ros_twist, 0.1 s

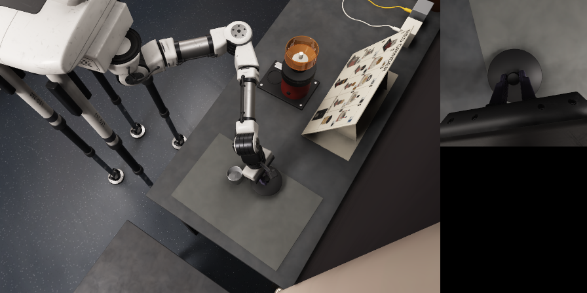R 746 -141 45, 33 -9 -94, -27 -96 0, 22. Base. Camera 834 -534 1324, -20 33 -92, 94 34 -8

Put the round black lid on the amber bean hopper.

twist: {linear: {x: -0.002, y: 0.155, z: 0.151}, angular: {x: -0.02, y: 0.03, z: 0.29}}
gripper: {position: 0.000}
cmd_vel: {linear: {x: 0.000, y: 0.000}, angular: {z: 0.00}}
